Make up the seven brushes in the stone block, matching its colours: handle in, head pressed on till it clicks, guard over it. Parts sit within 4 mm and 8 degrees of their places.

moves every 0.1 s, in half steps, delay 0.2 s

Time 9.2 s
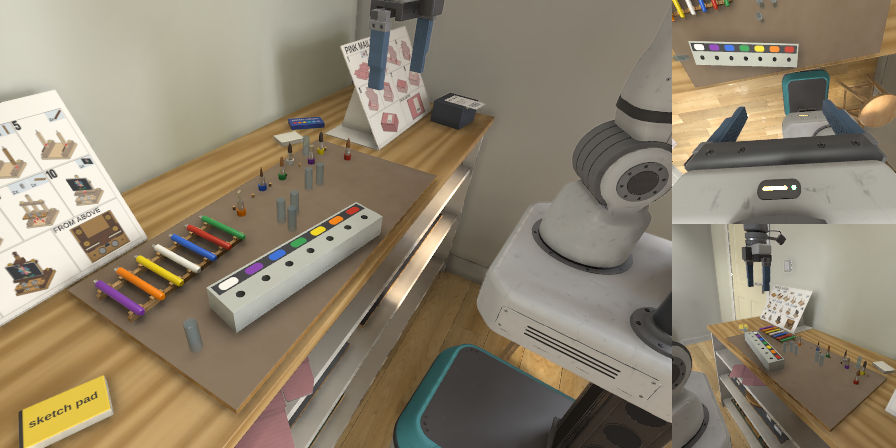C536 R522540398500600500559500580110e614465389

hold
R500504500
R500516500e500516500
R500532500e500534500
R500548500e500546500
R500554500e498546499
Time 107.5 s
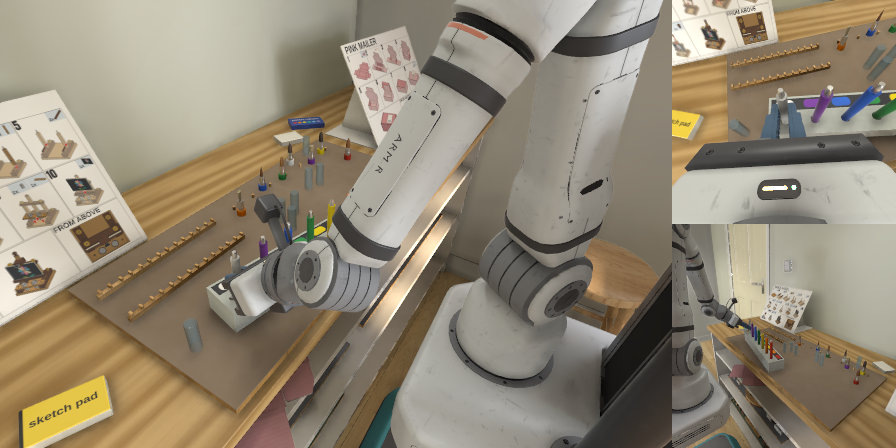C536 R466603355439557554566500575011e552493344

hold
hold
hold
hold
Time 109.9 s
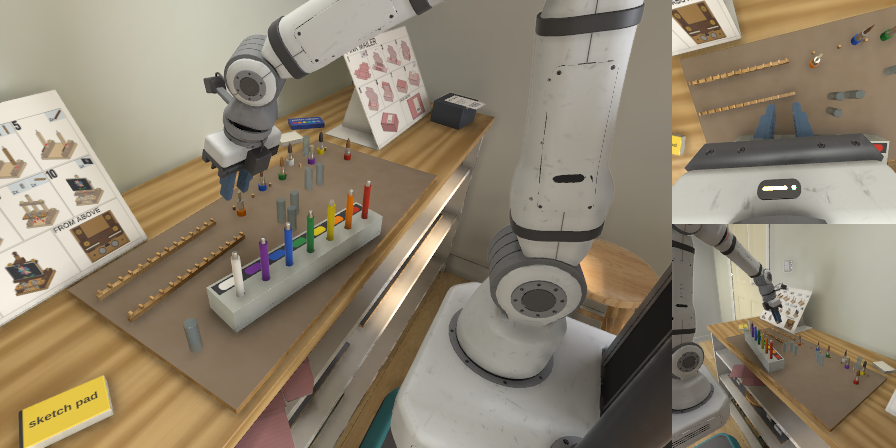C536 R457591399476595519562500578024e550493360

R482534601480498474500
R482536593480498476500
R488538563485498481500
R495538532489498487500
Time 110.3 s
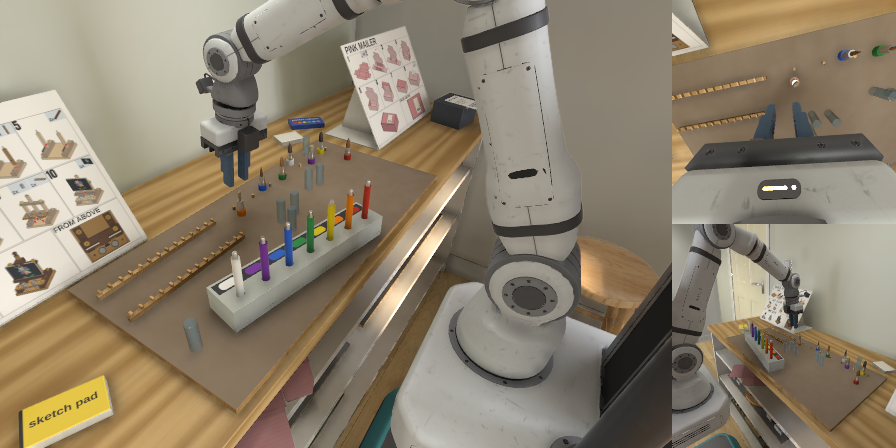C536 R453598419494600505561500579024e532502375

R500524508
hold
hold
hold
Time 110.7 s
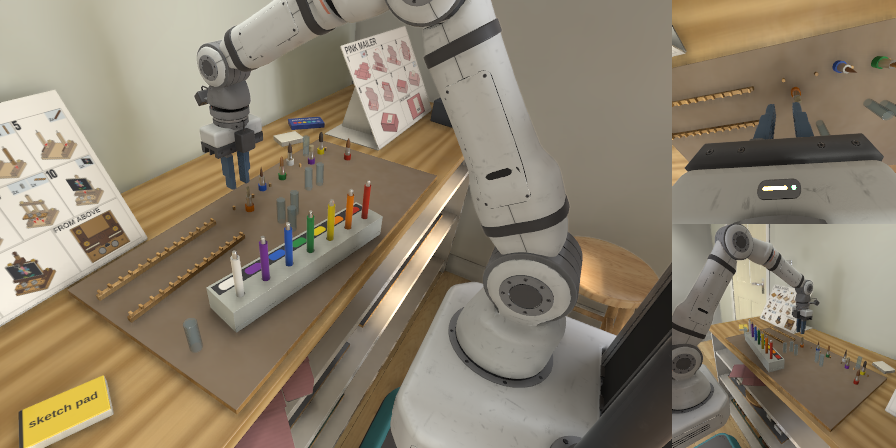C536 R453603423500600500560501580024e526506380

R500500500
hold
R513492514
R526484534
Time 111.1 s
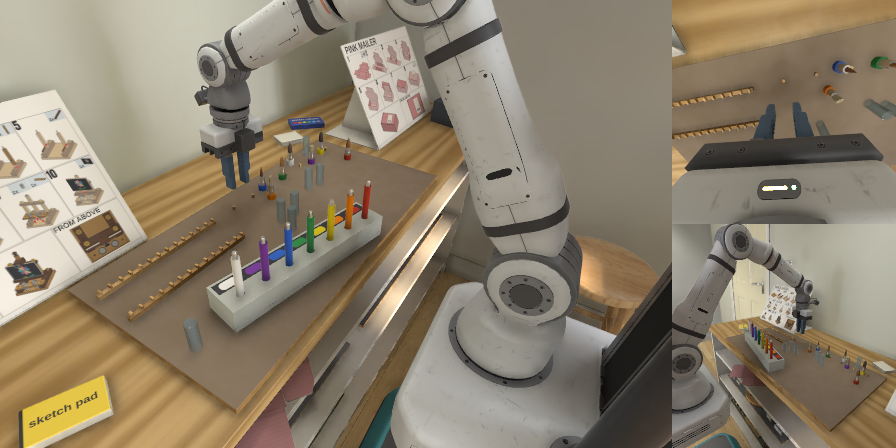C536 R453603423499600500560500580024e526506379

R542482556
R552488567
R545504554
R526516532
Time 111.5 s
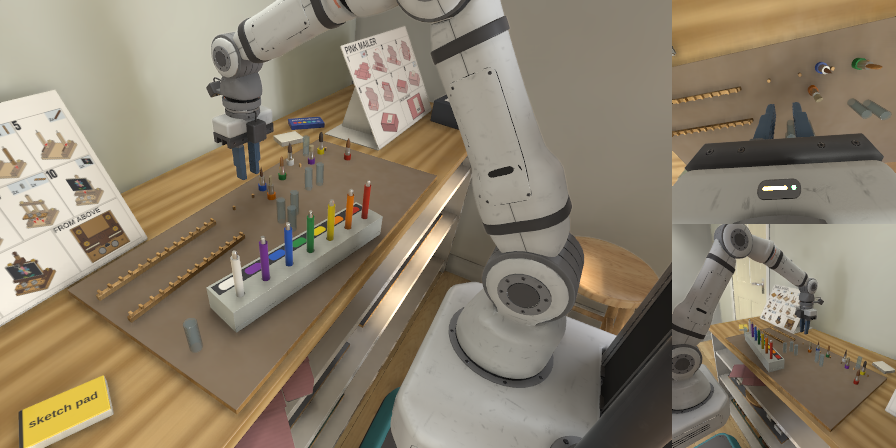C536 R460601432499600500560501580024e530505382

R507520510
R501510502
hold
hold
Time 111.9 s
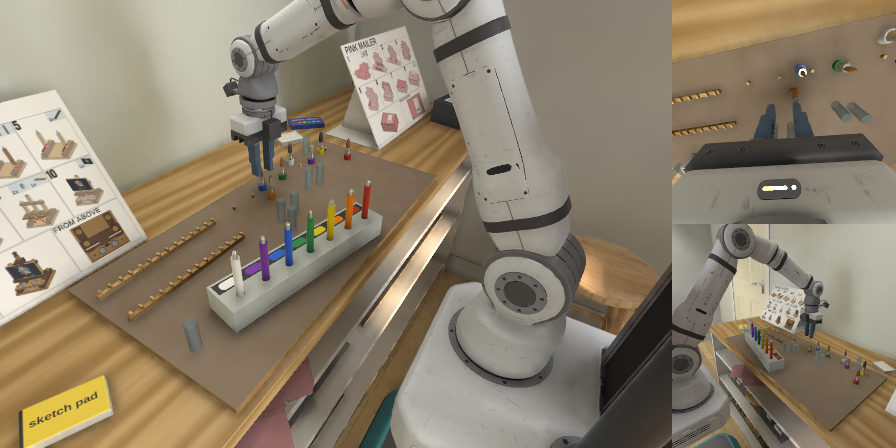C536 R463603436499600500560500580024e531505385

hold
R508488508
R514482516
R517502519
R514534516
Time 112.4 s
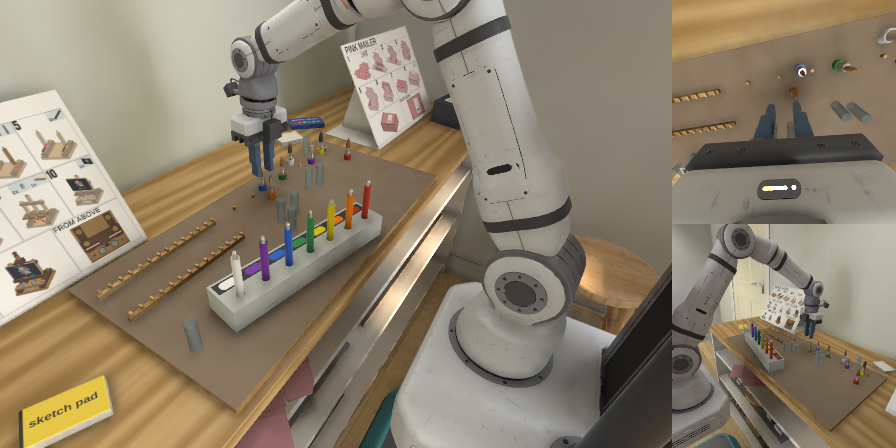C536 R464602437500600500560500580024e532505385

R508562508
R503566505
R502556501
R500538500
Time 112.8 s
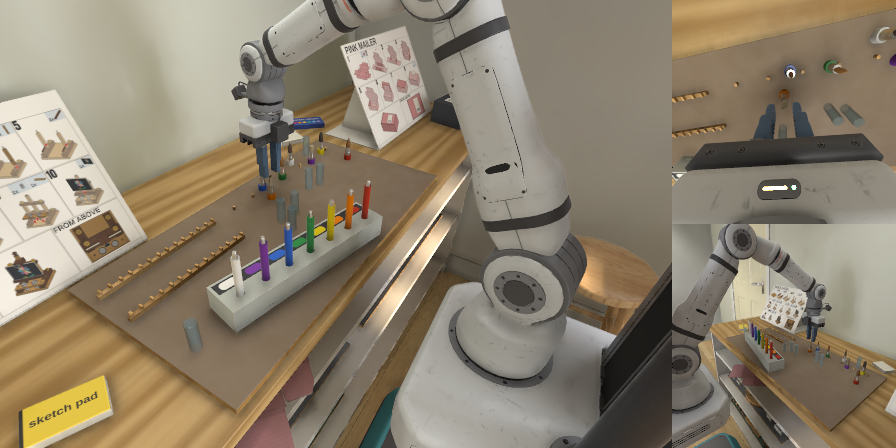C536 R466609440500600500560500580024e530507388

R500522500
R500512500500500500484
R500508500
hold
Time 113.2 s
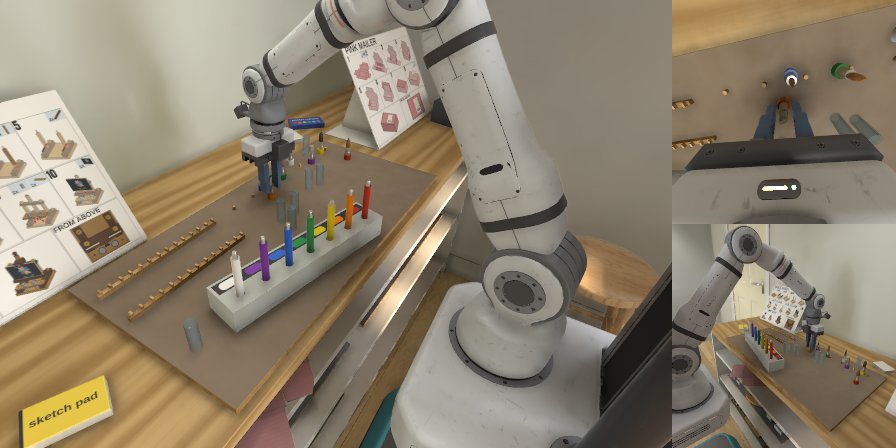C536 R466617440499600500560500580024e528509389

hold
hold
hold
hold
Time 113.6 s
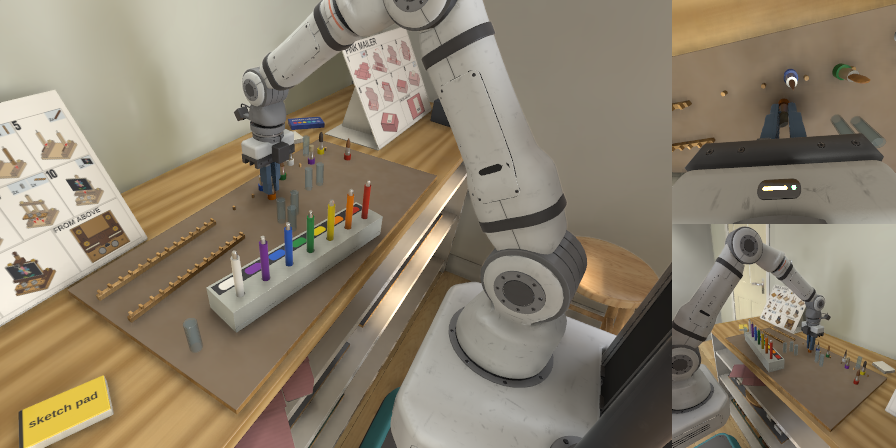C536 R466617440500600500560500580012e528509389

R503478497
R511454491
R528432473
R546428455
R558428444
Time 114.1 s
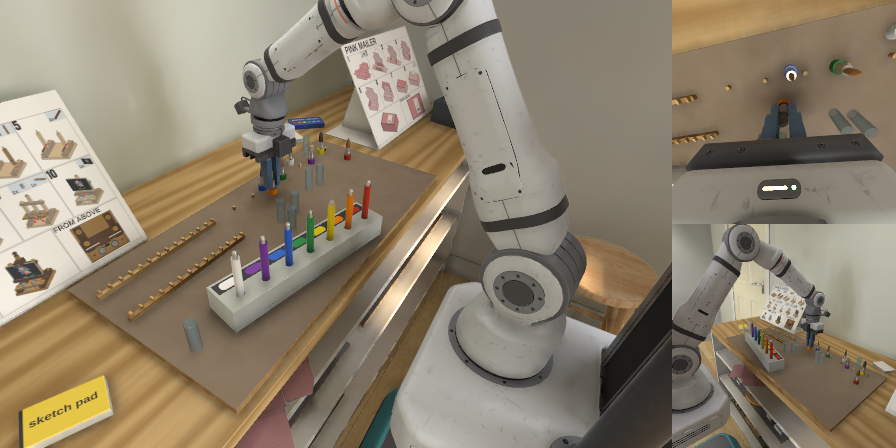C536 R469610438500600500560500580012e532505386

R565434439
R568440436
R568442434
R568444434
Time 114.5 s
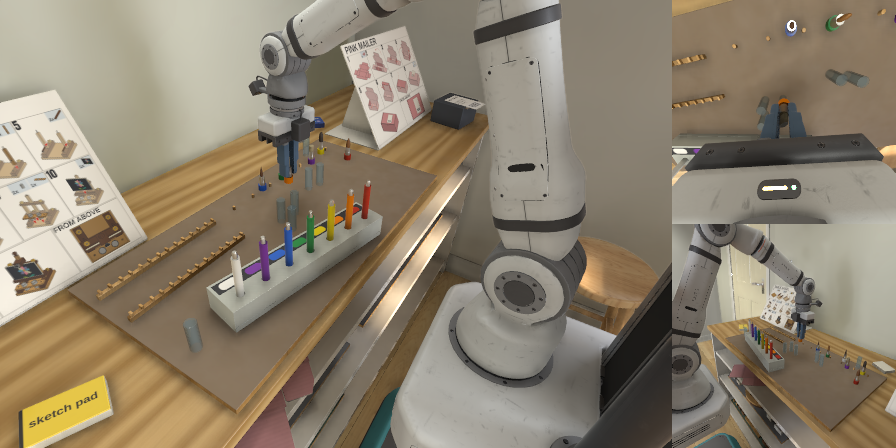C536 R481597426499600500560500580012e546496373

R568446434
R570446435
R570448435
R568452434
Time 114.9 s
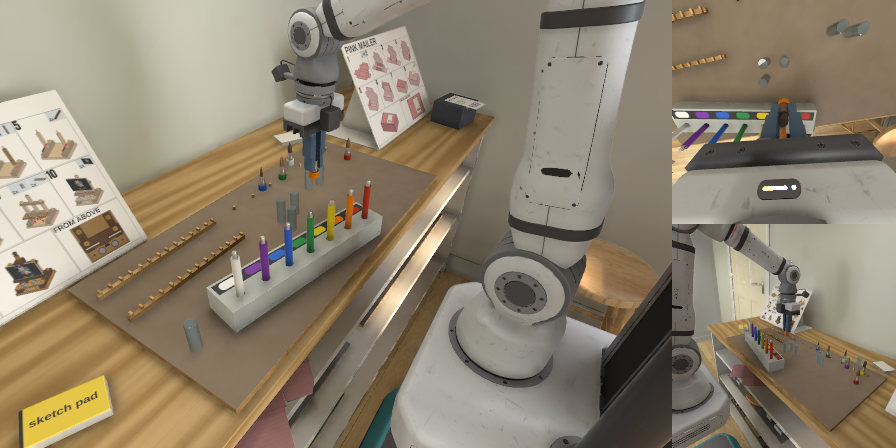C536 R495585413499600500560500580012e563491360

R563462439
R546482455
R528504473
R512512489
